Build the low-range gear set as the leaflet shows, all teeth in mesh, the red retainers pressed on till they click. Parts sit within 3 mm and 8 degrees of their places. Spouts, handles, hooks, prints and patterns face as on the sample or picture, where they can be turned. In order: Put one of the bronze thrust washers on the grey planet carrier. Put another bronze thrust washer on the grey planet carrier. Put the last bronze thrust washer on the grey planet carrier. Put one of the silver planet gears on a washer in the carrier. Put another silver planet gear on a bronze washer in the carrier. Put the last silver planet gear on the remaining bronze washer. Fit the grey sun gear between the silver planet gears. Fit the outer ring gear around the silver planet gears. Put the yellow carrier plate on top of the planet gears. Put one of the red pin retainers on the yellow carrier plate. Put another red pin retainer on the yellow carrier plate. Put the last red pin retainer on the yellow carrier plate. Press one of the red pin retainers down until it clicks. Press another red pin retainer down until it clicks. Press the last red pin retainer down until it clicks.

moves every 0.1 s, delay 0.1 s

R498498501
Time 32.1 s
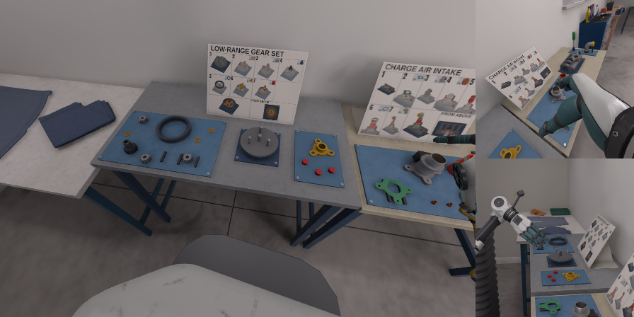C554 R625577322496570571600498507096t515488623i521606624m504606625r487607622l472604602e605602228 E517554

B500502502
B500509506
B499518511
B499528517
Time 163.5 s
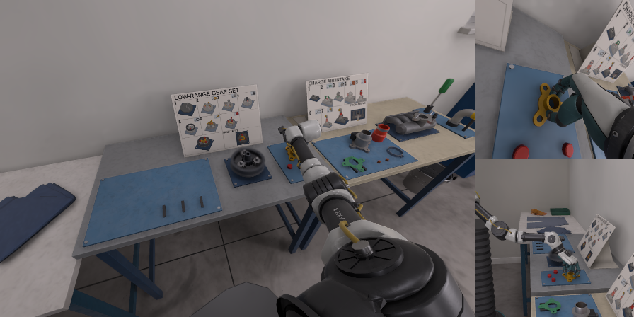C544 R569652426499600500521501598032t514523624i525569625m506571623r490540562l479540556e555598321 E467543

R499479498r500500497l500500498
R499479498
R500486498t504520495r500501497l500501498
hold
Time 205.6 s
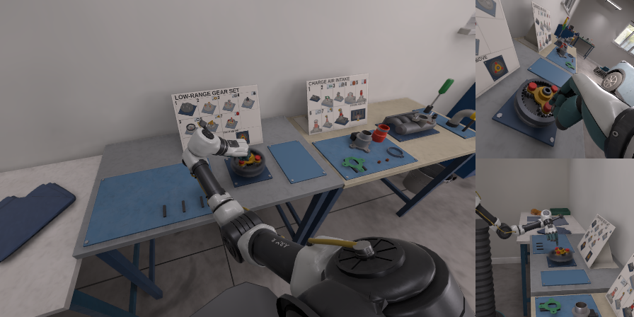C543 R502632393519595525590473535000t521544581i517548625m506544574r490540566l478539560e503613302 E467543

R499506499497496497500
hold
R500500498
R500498498501500500500
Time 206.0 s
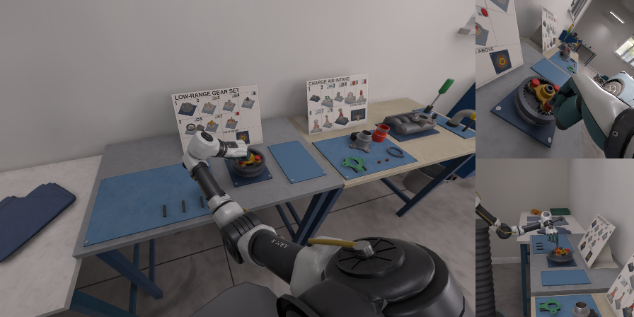C543 R502634393521595523587471539000t521544581i517548625m506544574r490540566l478539560e503613302 E467543

hold
hold
R500500499
R500502499
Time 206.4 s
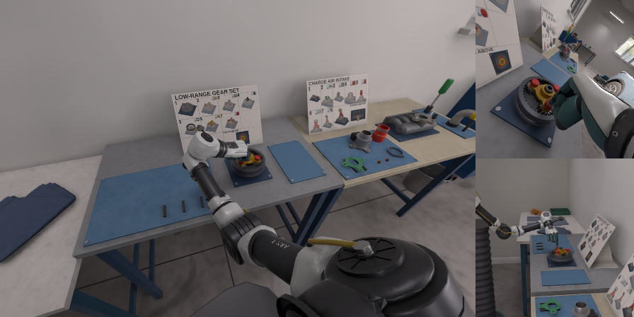C543 R502634393521595523587471539000t521544581i517548625m506544574r490540566l478539560e504614301 E467543

R500504499
R499504498
R499504498
R499506497
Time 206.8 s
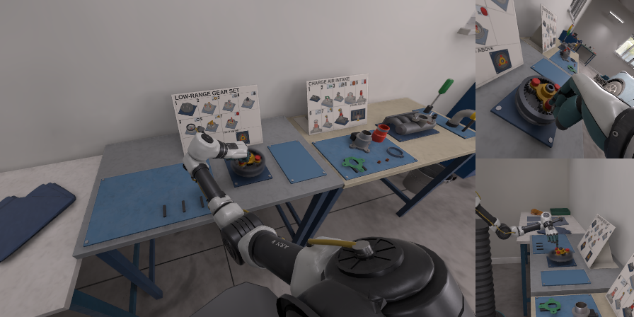C543 R502635393521595524587471539000t521544581i517548625m506544574r490540566l478539560e504614301 E467543

R500509497
R500511497
R500514497
R500516497
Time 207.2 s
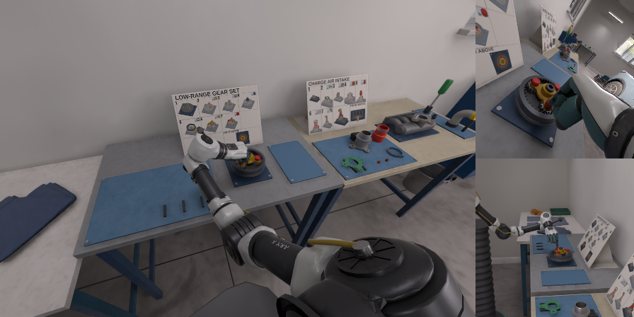C543 R502635394521594525587470538000t521544581i517549625m506544574r490540566l478539560e504614302 E467543

R500518496i499498499
R500519496
hold
Ri500497499
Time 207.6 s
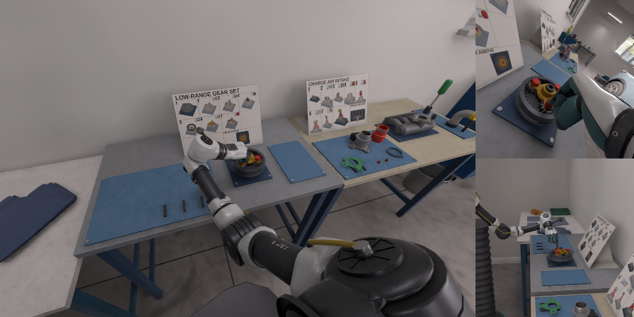C543 R502635394522594526587469538000t521544581i517550625m506544574r490540566l478539560e504614302 E467543

Ri500498500
hold
Ri500496499
R501516497i500497499
R501510498
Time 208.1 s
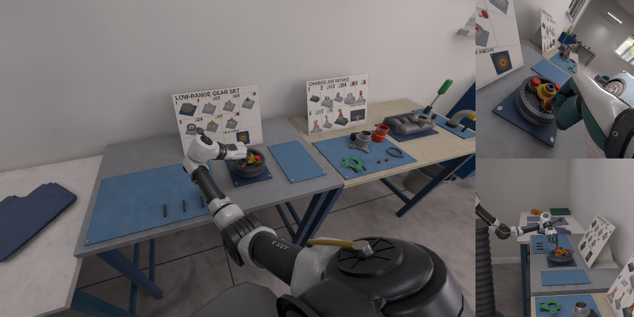C543 R502635394522594526587469538000t521544581i517549625m506544574r490540566l478539560e504614302 E467543

R501505498i500495498
R501499499
R505492500498500500500
R510485501i500497499
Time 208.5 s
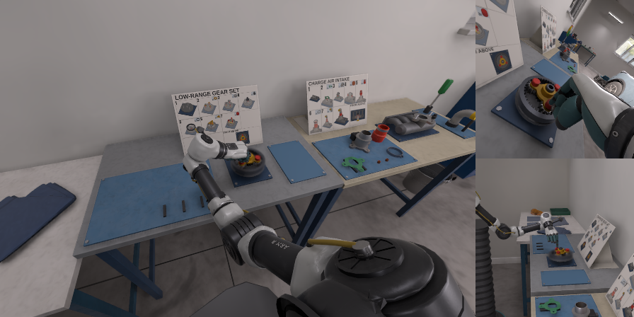C543 R502635394521595524587471539000t521544581i517548624m506544574r490540566l478539560e504614302 E467543

R521481504i500498500
R531485507i500502501
R538493509
R535501509
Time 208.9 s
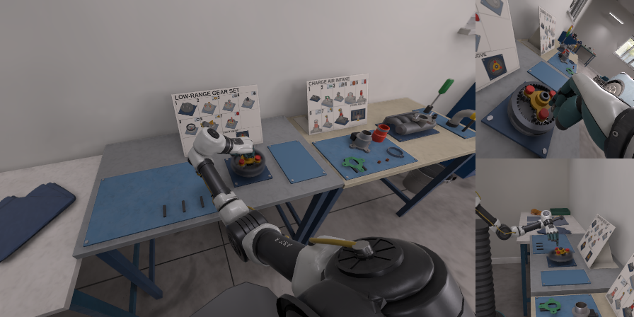C543 R509630395521595523587471539000t521544580i518546624m506544574r490540566l478539560e508614304 E467543

R525505507
R514509503
R504508500
R500507499
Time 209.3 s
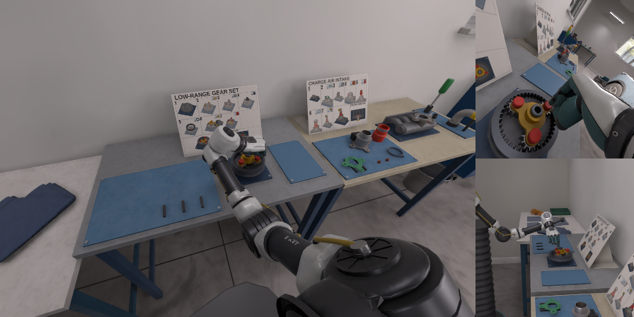C544 R519632398521595523587471539000t521544580i518547624m506544574r490540566l478539560e515615305 E467543

R499505499
R500504499
R500504498
R500506498
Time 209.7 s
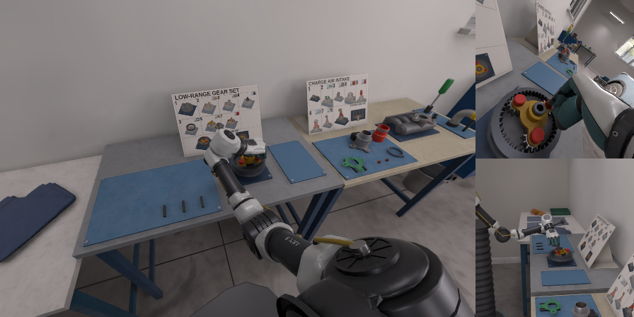C543 R519635399522595523587471539000t521544580i518547624m506544574r490540566l478539560e516616305 E467543

R500508497i499501500
R499511497
R500512496
R500514496i499502501
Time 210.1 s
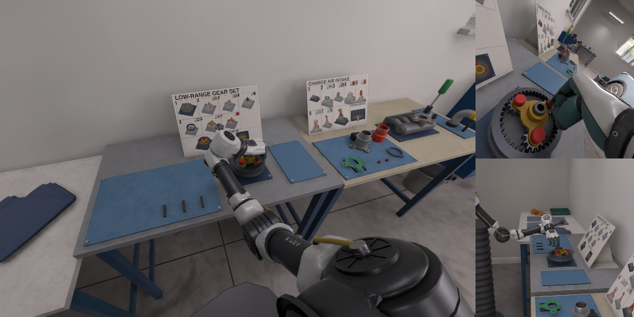C543 R519635399522594525587470539000t521544580i517547624m506544574r490540566l478539560e516616305 E467543

R500516496
R500518496
R500519496
hold
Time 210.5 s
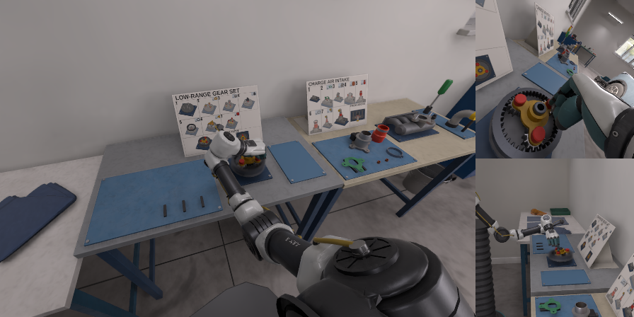C543 R519635400522594526587469538000t521544580i517549625m506544574r490540566l478539560e516616306 E467543

Ri500499500
hold
Ri500498499
Ri500499500
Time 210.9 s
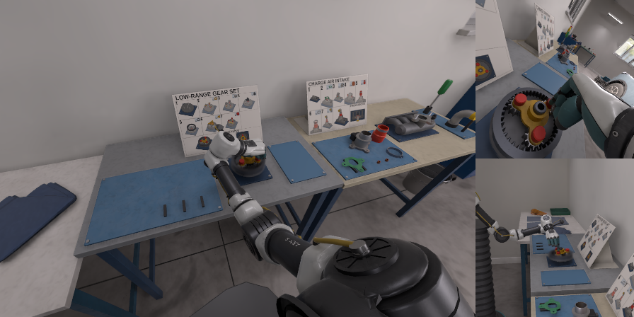C543 R519635400522594526587469538000t521544580i517549625m506544574r490540566l478539560e516616306 E467543

R501513497i500499500
R501507497
R501502498
R501495500
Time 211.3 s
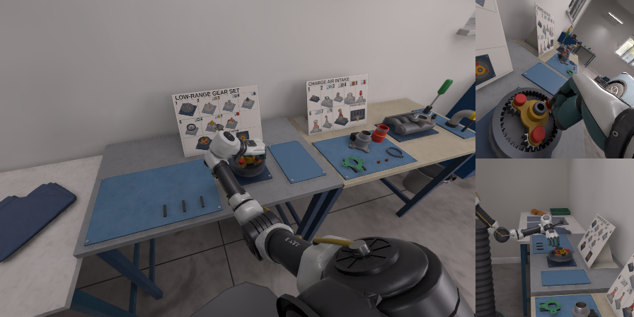C543 R519635400522594525587470539000t521544580i517548625m506544574r490540566l478539560e516616305 E467543

R496487503
R489480508
R478480517
R471488523
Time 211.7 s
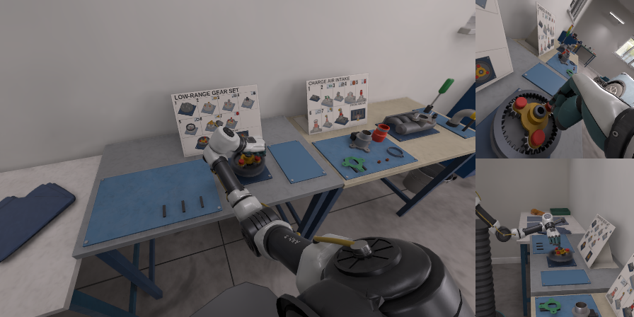C544 R517631401521595523587471539000t521544580i517548624m506544574r490540566l478539560e512612308 E467543

R470497525
R475505522
R485509513
R493510505
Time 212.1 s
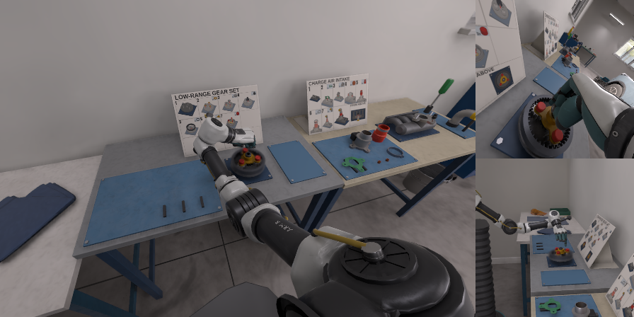C544 R507631410522595523587471539000t521544580i517548624m506544574r490540566l478539560e504601315 E467543

R499508500
R500506499
R500504498
R499504498
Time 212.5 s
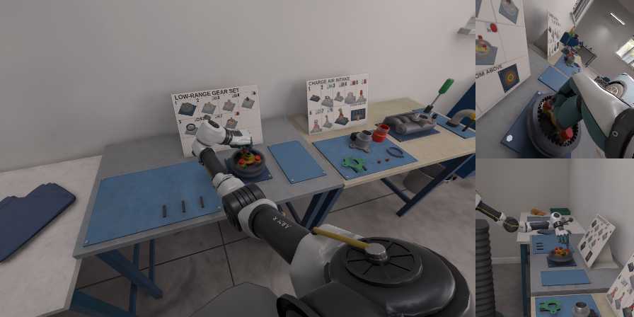C544 R506634411521595523587471539000t521544580i517548624m506544574r490540566l478539560e504601315 E467543

R499505498
R499507498
R500509497
R500511497
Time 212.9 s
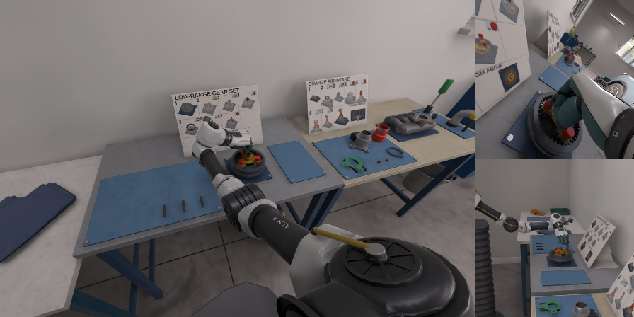C543 R506635411522595524587470539000t521544580i517548625m506544574r490540566l478539560e504601316 E467543

R500514497
R500516497
R500518497
R500519497
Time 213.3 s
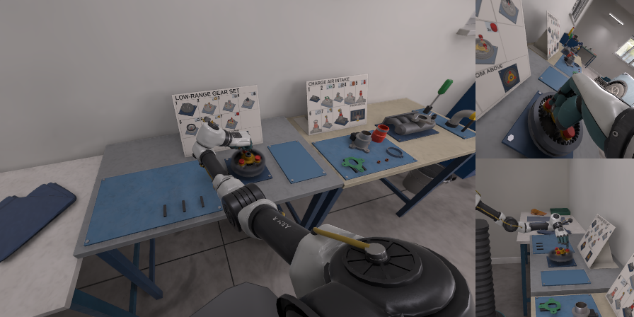C543 R506635412522594525587469538000t521544580i517549625m506544574r490540566l478539560e504601316 E467543

hold
hold
R501519497
Ri500498499
hold
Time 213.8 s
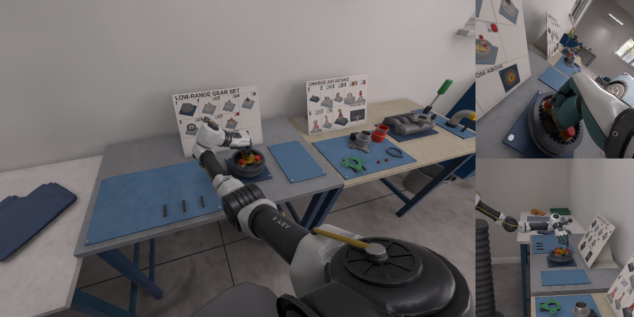C543 R506635412522594526587469538000t521544580i517549625m506544574r490540566l478539560e504601317 E467543

R501516497i501497499
R501511498i500499500
R501505499i501496499
R501499500
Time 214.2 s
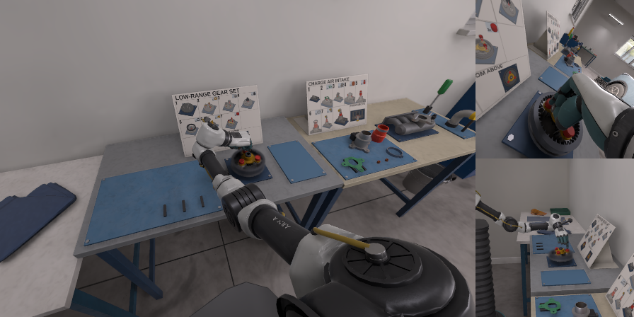C543 R506635412522594525587470538000t521544580i517549625m506544574r490540566l478539560e504601316 E467543

R499491499
R496481498
R488473496
R478471494i499501500
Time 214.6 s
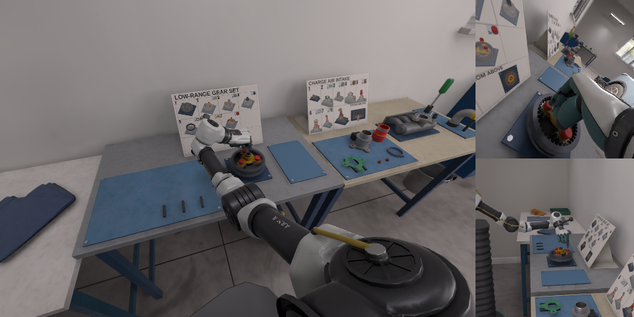C544 R505631411522595523587471539000t521544580i518546624m506544574r490540566l478539560e503601315 E467543

R472475493
R471481494
R477487495
R482491496
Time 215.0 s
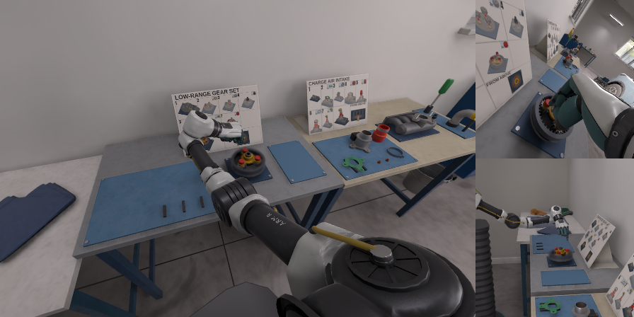C543 R494623409521595523587471539000t521544580i518545624m506544574r490540566l478539560e496595316 E467543

R490494497
hold
R499498498
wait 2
Rt500501502i499505502m500500501
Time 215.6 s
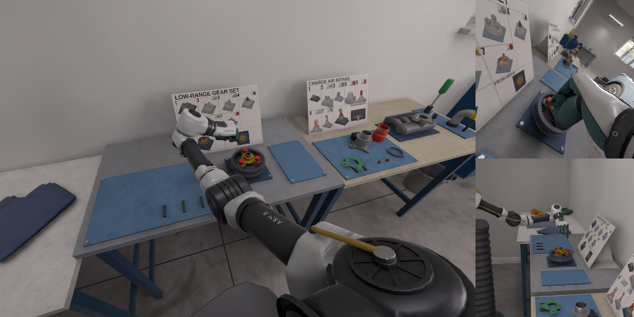C544 R492622409521595523587471539000t521544580i518545624m506544574r490540566l478539560e494594316 E467543

Rt500500515i498519505m500501512r500499505l500500501
Rt497484537i499536505m499509532r500501524l500498514
Rt495455540i503548500m498538546r498527549l499510538
Rt495446524i504540496m498559535r498555548l494543545
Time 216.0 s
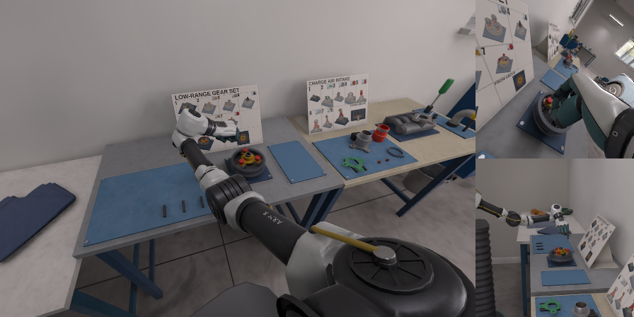C544 R492622409521595523587471539009t519537609i516574629m505548600r490538585l478536570e494594316 E467543

Rt498462505i502523495m499550515r498562525l494564524
Rt499483497i502509497m500526501r500534505l497548504
Rm500509499r500516498l499525493
Rm500503500r500507499
